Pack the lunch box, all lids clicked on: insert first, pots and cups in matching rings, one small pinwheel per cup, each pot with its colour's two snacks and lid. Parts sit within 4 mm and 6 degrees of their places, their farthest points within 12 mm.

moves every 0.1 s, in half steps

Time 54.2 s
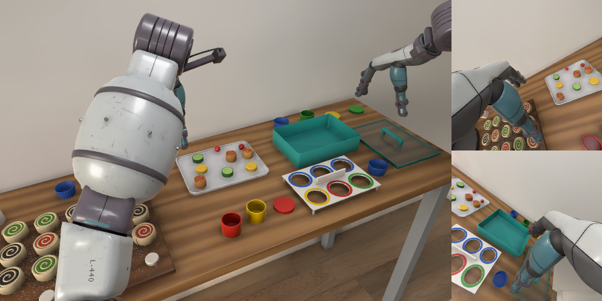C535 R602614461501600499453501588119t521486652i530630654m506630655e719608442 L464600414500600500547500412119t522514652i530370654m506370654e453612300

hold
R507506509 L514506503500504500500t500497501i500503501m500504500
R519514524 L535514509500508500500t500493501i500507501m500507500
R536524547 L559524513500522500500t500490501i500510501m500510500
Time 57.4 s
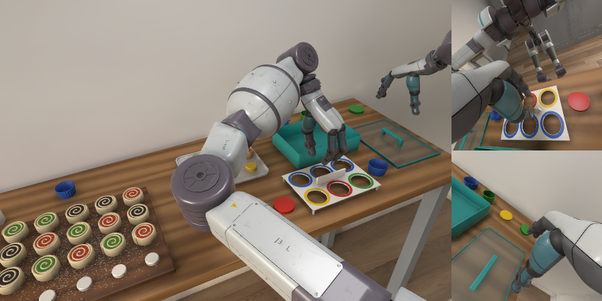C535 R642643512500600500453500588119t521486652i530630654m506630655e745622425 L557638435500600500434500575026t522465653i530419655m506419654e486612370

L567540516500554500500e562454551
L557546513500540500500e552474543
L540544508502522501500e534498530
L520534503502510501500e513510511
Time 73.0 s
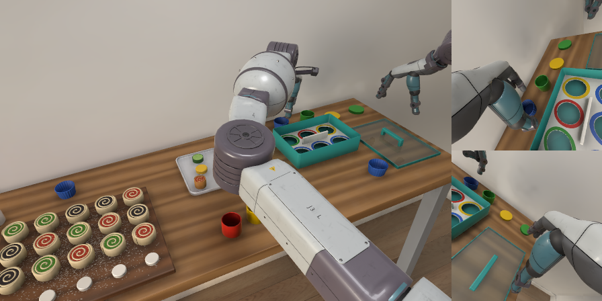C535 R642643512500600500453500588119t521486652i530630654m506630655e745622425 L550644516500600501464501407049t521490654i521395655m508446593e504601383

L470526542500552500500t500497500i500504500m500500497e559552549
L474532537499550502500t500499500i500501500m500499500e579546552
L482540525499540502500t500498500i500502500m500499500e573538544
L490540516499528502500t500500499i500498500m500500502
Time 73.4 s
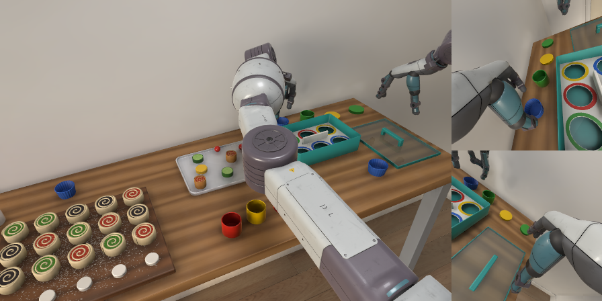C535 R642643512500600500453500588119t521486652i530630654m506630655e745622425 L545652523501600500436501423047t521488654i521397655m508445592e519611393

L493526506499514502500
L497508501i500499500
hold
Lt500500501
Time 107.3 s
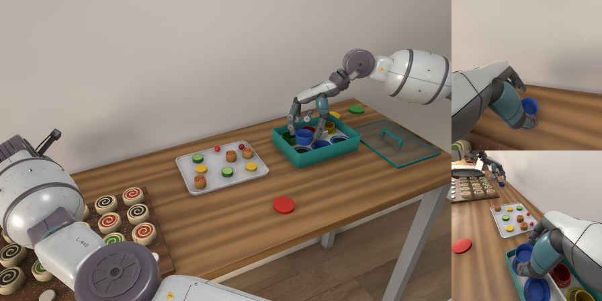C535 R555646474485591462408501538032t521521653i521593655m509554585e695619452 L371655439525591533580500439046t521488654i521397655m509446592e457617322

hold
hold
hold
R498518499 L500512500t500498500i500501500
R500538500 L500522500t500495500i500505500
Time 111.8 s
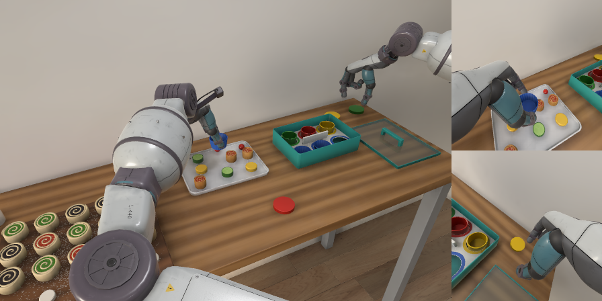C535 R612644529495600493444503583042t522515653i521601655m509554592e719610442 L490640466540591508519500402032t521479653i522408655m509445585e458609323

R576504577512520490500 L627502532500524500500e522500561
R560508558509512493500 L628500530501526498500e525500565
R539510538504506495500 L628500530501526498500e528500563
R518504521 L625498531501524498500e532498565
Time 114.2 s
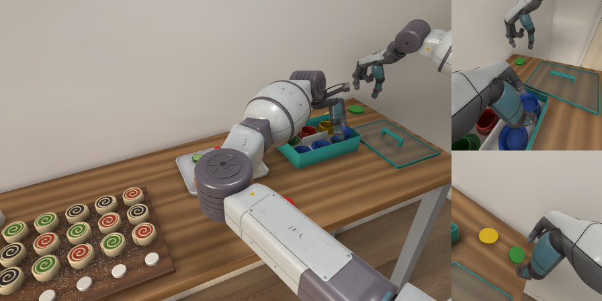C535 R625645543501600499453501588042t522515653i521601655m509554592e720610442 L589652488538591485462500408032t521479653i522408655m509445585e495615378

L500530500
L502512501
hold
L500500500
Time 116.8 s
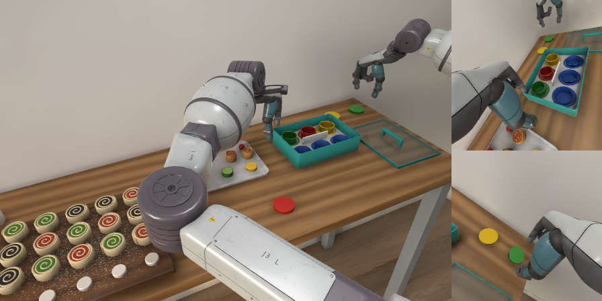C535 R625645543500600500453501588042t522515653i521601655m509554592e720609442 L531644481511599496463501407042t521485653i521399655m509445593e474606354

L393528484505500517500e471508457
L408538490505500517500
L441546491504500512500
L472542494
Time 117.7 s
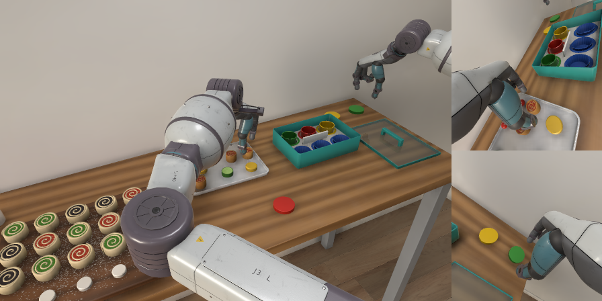C535 R625645543500600499453501588042t522515653i521601655m509554592e720610442 L511654478500600500463500407042t521485653i521399655m509445593e468611346

L500508500t500495500i500505500
L500514500t500495500
L500516500t500495500i500505500
L500516500t500496500i500505500
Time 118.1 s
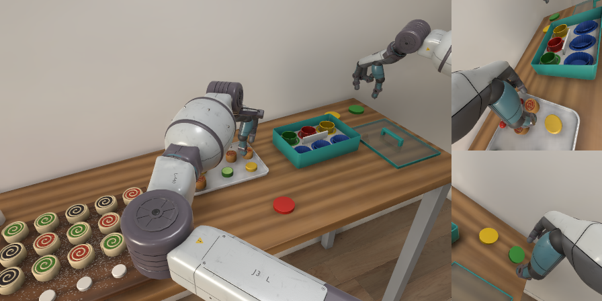C535 R625645543501600499453501588042t522515653i521601655m509554592e720610442 L511657478500600500463500407035t521480653i521404655m509445593e468612346

L500514500i500506500
L500512500t500497500i500506500
L500510500t501497500i501506500
L500510500t501496500i501506500
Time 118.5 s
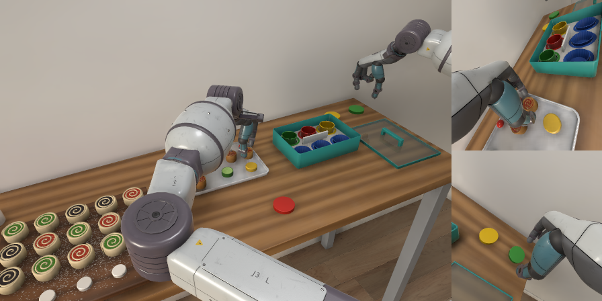C535 R625645543501600499453501588042t522515653i521601655m509554592e720610442 L511659478500600500463500407029t521477653i522410655m509445593e468614346

L500510500t500496500i501506500
L500510500t500496500i501506500e500498500
Lt500496500i501506500
Lt500496500i501506500
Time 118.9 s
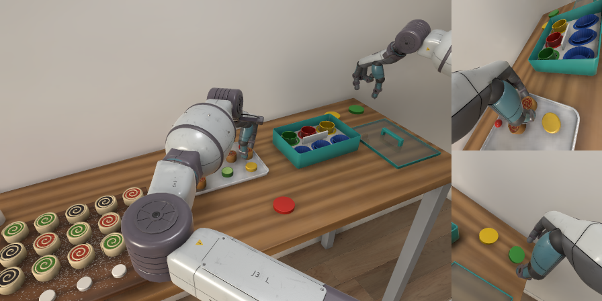C535 R625645543501600499453501588042t522515653i521601655m509554592e720610442 L511661478500600500463500407021t522473653i523417655m509445593e468614346

Lt500498500i500503499
Lt500497499i500504498m500500497
Lm500501496
Lt500494499i500506499
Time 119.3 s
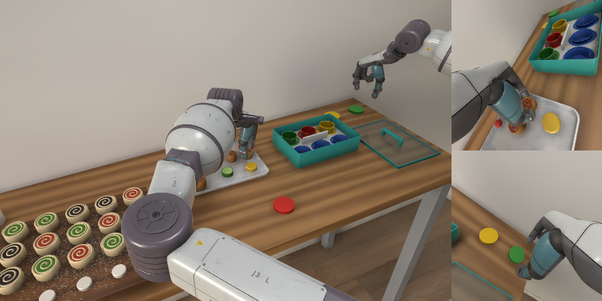C535 R625645543501600499453501588042t522515653i521601655m509554592e720610442 L511661478500600500463500407020t522473653i523419654m509445590e468614346

Lm500500496
hold
L500498500m500500497
L500480500
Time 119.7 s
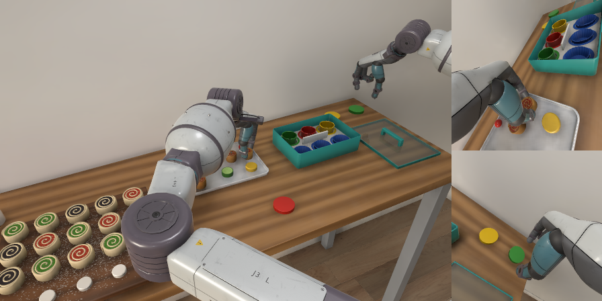C535 R625645543501600499453501588042t522515653i521601655m509554592e720610442 L511661478500600500463500407019t521472653i523419655m509445587e468614346

L502458501
L515428499
L535412498m500499499e512452513
L573422493e516448514
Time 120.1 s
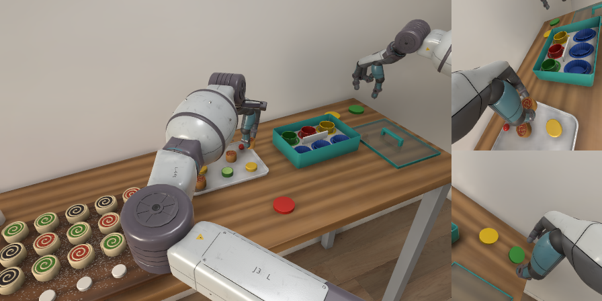C535 R625645543501600499453501588042t522515653i521601655m509554592e720610442 L513650478501600500463501407019t521472653i523419655m509446585e469608347

L606448490e518456520
L626472489e524466528
L630496488e526478533
L628516489e527486536
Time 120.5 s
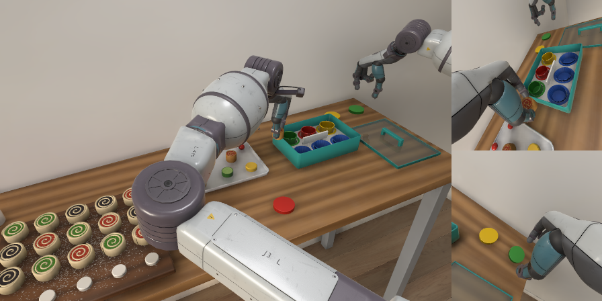C535 R625645543501600499453501588042t522515653i521601655m509554592e720610442 L535641475500600500463500407019t521472653i523419655m509445584e474600352

L617532490e527498538
L575550493e514512524
L529562496e501526509
L503560497e497526503
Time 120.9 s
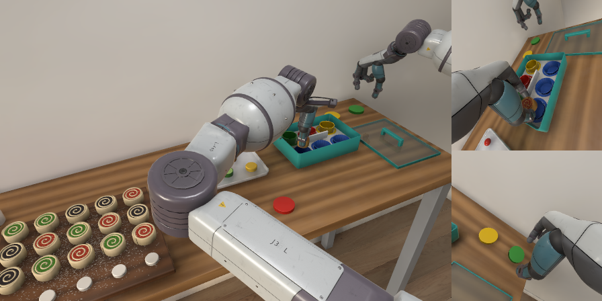C535 R626645543500600499453501588042t522515653i521601655m509554592e720610442 L555651474500600500463500407019t521472653i523419655m509445584e477602358

L498540499
L500514500
L501508498
hold
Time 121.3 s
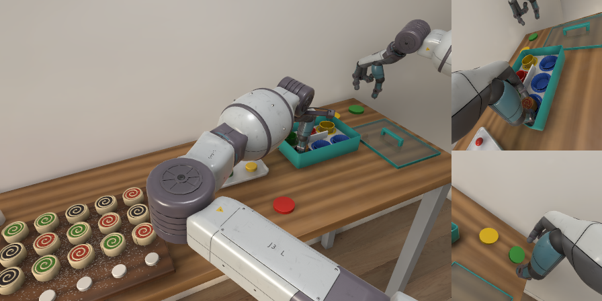C535 R625645543501600499453501588042t522515653i521601655m509554592e720610442 L555656474500600500463500407019t521472653i523419655m509445584e477604358

hold
L497502501t501496500i501503500
L499502502t500499500i500501500
L499502502t500501500i500500499
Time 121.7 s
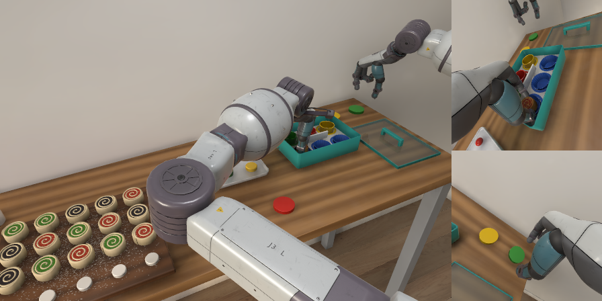C535 R625645543501600499453501588042t522515653i521601655m509554592e720610442 L555656474500600500463500407020t521472653i523419655m509445584e477604358

L500502500i500500499
L500504500t500501500i500499500
L500500500t500501500
L500488500t500503500i499497500
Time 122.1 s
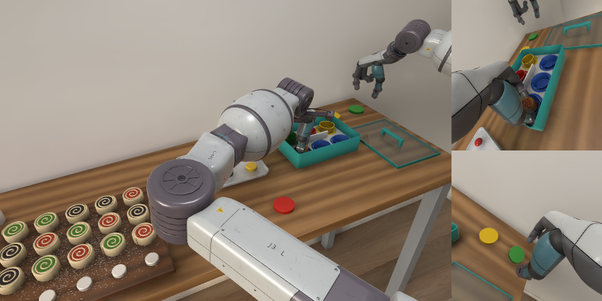C535 R625645543501600499453501588042t522515653i521601655m509554592e720610442 L555657474500600500463500407022t521474653i523418655m509445584e477605358

L498472499t500506500i499492500m500500502
L483452500t500507500i498489500m500501504
L461442501t500504500m500502505e491478484
L421454501t500501500m500500506e479488469
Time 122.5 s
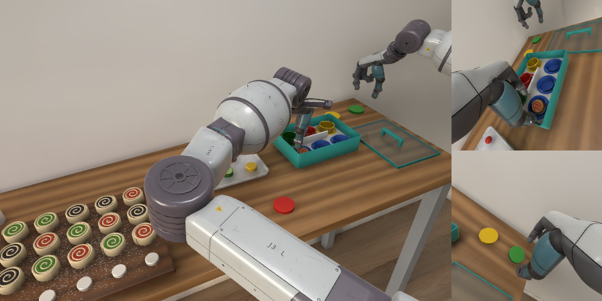C535 R625645543500600499453501588042t522515653i521601655m509554592e720610442 L551648474500600500463500407033t521480653i521407655m509446588e476602356

L389472502t500498500e470502459
L370488499e467516456
R498500499 L368496500e470520459
L370502501e474522465
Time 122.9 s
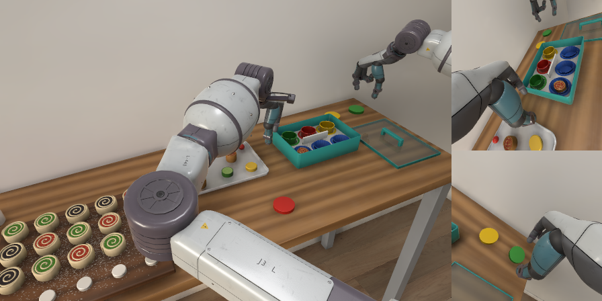C535 R625645543501600499453501588042t522515653i521601655m509554592e720611442 L526644474501600500463500407032t521478653i521406655m509446592e469604347

L374506501e478518466
L383522500e483522477
L397536501e486526480
L432552500e490532488
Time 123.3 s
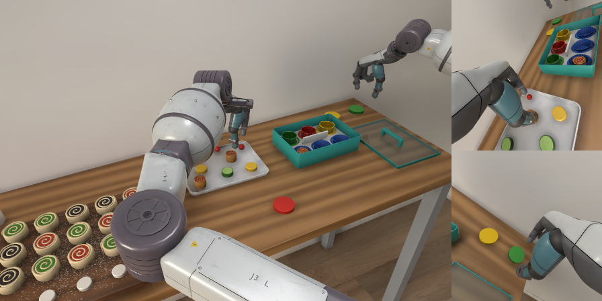C535 R625645542500600499453501588042t522515653i521601655m509554592e720610442 L501648474501600500462501407032t521478653i521406655m509445592e466609341

L466548500e493522491
L491528501
hold
hold
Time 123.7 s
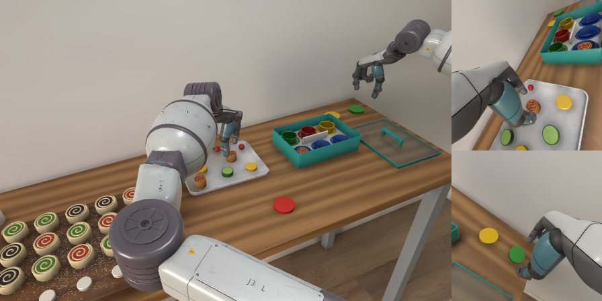C535 R625645543500600499453501588042t522515653i521601655m509554592e720610442 L497655474501600500463500407032t521478653i521406655m509445592e465612340

hold
L500514500t500498500i500503500
L499524502t500495500i501506500
L500526500t500495500i501507500
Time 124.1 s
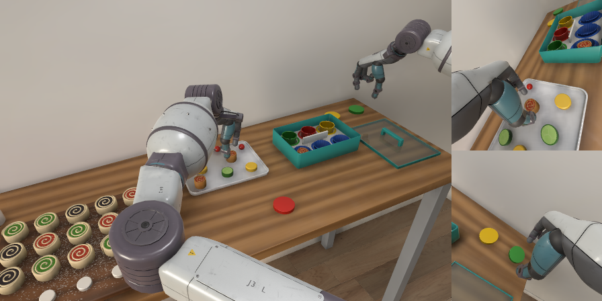C535 R625645543501600499453501588042t522515653i521601655m509554592e720610442 L497657474500600500463500407029t521477653i522409655m509445592e465613340

L500520500t500495500i501507500
L500516500t500496500i501506500
L500514500t500496500i501506500
L500510500t500496500i500506500
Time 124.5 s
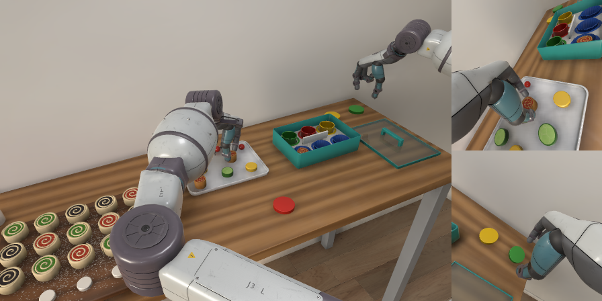C535 R625645543500600499453501588042t522515653i521601655m509554592e720610442 L497661474500600500463500407021t521472653i523416655m509445592e464615340

Lt500499499i500503499
Lt500496499i500505499m500500498
Lm500501496
Lt501494499i501505499
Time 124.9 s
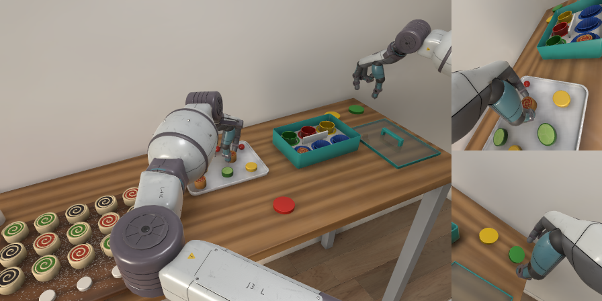C535 R625645543500600499453501588042t522515653i521601655m509554592e720610442 L497661474500600500463500407019t521471653i523418655m509446590e464615340

Lm500500496
L500498500
L500480500m500500497
L502456501
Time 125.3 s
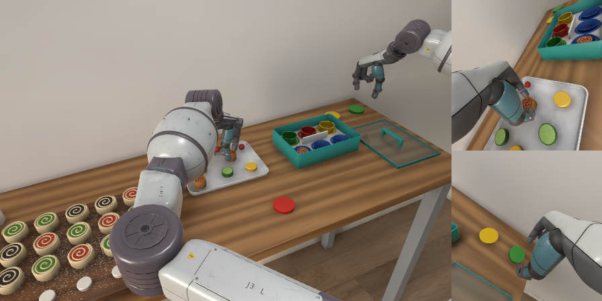C535 R625645543501600499453501588042t522515653i521601655m509554592e720610442 L497658474500600500463500407018t521471653i523418655m509446586e464615340

L516426502e509460512
L539410504e513450516
L578418507e519452524
L609450510e524464534
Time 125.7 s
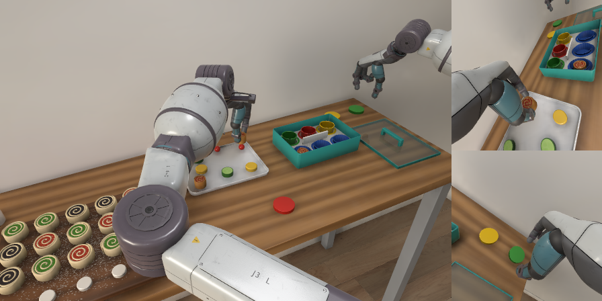C535 R625645542501600499453501588042t522515653i521601655m509554592e720610442 L508642475500600500463500407018t521470653i523418655m509446585e467606343

L629478513e530470541
L634492513e531476543
L636494512e534478547
L635502509e540482553
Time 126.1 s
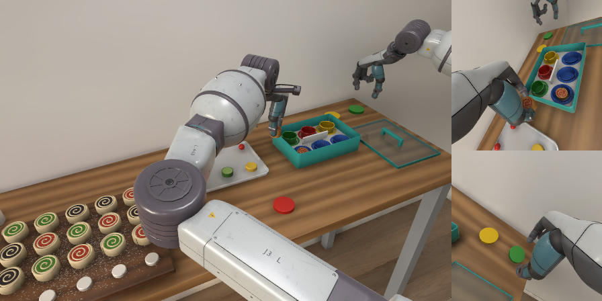C535 R625645543501600499453501588042t522515653i521601655m509554592e720610442 L537640478500600500463500407018t522470653i523418655m509446585e473601352

L636500512e543480552
L634506511e548484556
L632512512e552480555
L622530509500502500500e552492555
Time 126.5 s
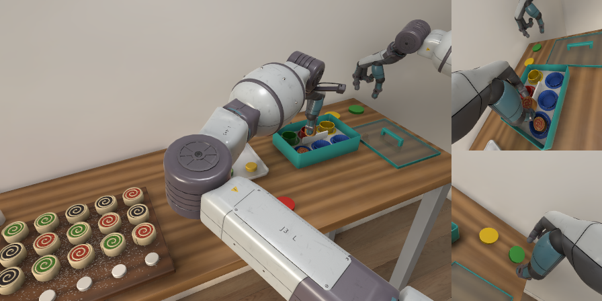C535 R625645543501600499453501588042t522515653i521601655m509554592e720610442 L565643480500600500463500407018t522470653i523418655m509446585e484596364

L583548505e531512537
L537566503e508530518
L506558500e498528506
L496542499e496518500
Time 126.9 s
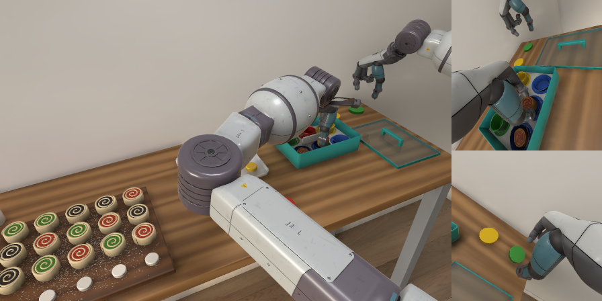C535 R625645543501600499453501588042t522515653i521601655m509554592e720610442 L573653481500600500462499407018t522470653i523418655m509446585e488600370

L498518499e496510499
Le498504499
hold
hold
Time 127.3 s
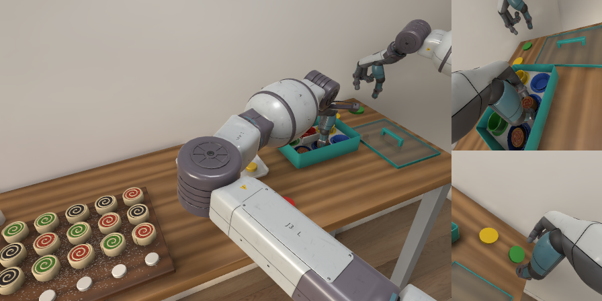C535 R625645543500600499453501588042t522515653i521601655m509554592e720610442 L573656481500600500462500407018t522470653i523418655m509446585e488601370

L497500501t500497500i500504499m500499499
L497502501t500499500i500501500m500500499
Lt500501500i500499500m500501500
L500502500m500501501
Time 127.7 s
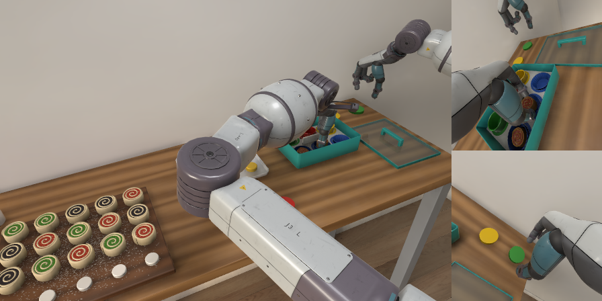C535 R625645543501600499453501588042t522515653i521601655m509554592e720610442 L573656481500600500462500407020t521472653i523417655m509446585e488601370

L500504500t500501500i500499500
L500502500i500499500
L500486500t500503500i499497500
L496468499t500506500i499492500m500500502
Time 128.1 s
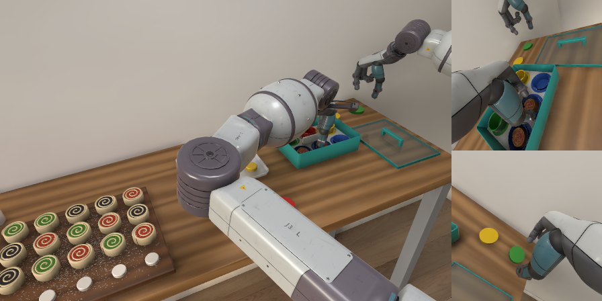C535 R625645543501600499453501588042t522515653i521601655m509554592e720610442 L573656481500600500462500407022t521473653i523415655m509447585e488601370

L479452492t500507500i499490500m500499505
L453444483m500499506
L417454470t500501500i499497499e454486445
L387474459500502500500m499500503e437498423
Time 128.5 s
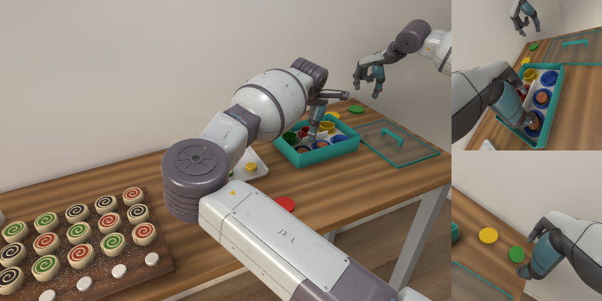C535 R626645543500600499453501588042t522515653i521601655m509554592e720610442 L560645476500600500462500408033t521479653i522406655m509446591e482598363

L373490451500504500500e433510416
L371498450498504499500e436522414
L372502453498504499500e443524417
L374498454e449520417
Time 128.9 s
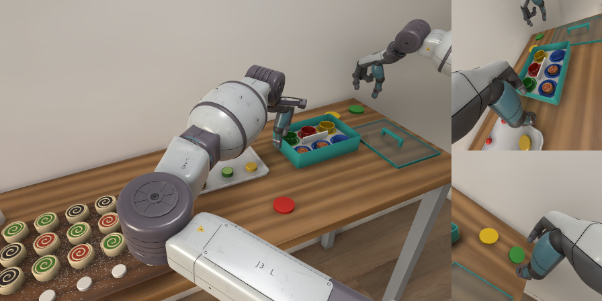C535 R625645543500600499453501588042t522515653i521601655m509554592e720610442 L533644466500600501459501409032t521478653i521406654m508446593e469602345

L373500451498504499500e455522420
L373502451e461520422
L372500453498504499500e467522428
L372500453e472520432
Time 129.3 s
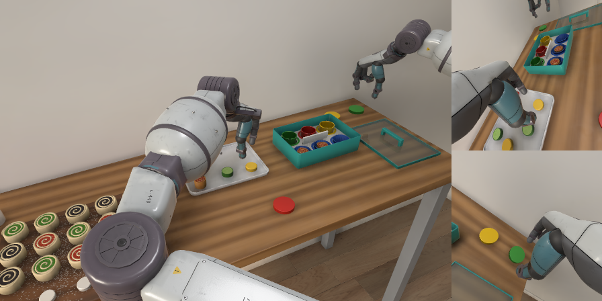C535 R625645543500600499453501588042t522515653i521601655m509554592e720610442 L506644455501600501457501410032t521478653i521406654m508446593e460606328

L372502453499502502500e475518433
L375506452499504502500e480516439
L382522455e483522447
L395536461e487522455
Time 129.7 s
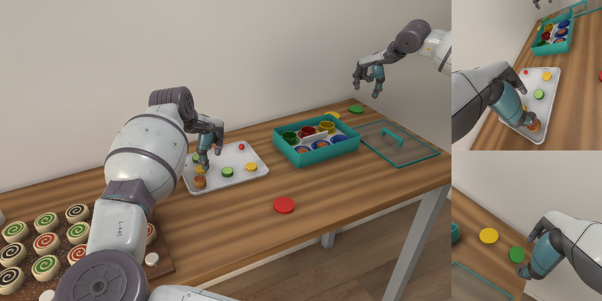C535 R625645543500600499453501588042t522515653i521601655m509554592e720610442 L480647445501600501455501411032t521478653i521406654m508446593e455611314

L431548474
L466546488499502502500
L491532497
hold
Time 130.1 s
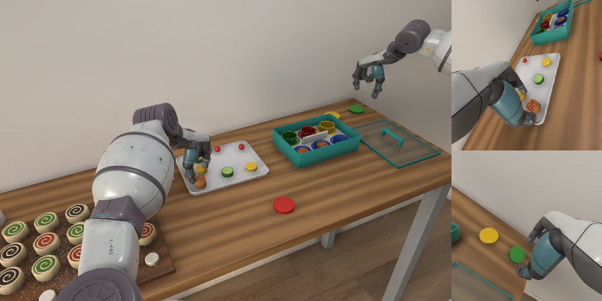C535 R625645543501600499453501588042t522515653i521601655m509554592e720610442 L473655443500600500454500411032t521478653i521406654m508446593e454615310

hold
hold
L500512500t500498500i500501500
L502524501t500495500i500504500
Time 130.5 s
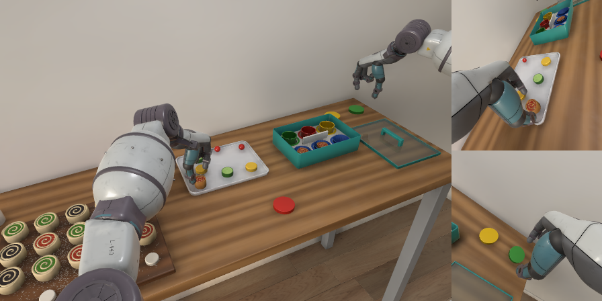C535 R625645543500600499453501588042t522515653i521601655m509554592e720610442 L473656443500600500454500411031t521478653i522406654m508446593e454615310

L500526500
L500520500t500495500i500504500
L500516500t500496500i500504500
L501516498t500496500
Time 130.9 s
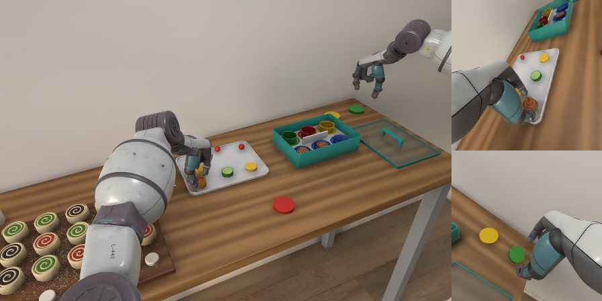C535 R625645543501600499453501588042t522515653i521601655m509554592e720610442 L473660443500600500454500411023t521472653i522411654m508446593e454617310

L500510500t500496500i500504500
Lt500496500i500504500
Lt500496500
Lt500500499i500499500
Lt500497499i500503499m500500498
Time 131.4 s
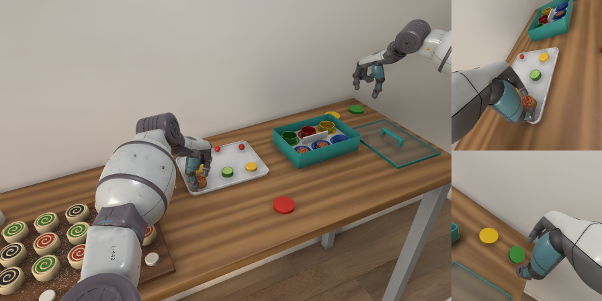C535 R625645543501600499453501588042t522515653i521601655m509554592e720610442 L473661443500600500454500411019t522469653i522413655m508446593e454618310

Lm500500496
hold
Lm500500496
L500496500m500500496
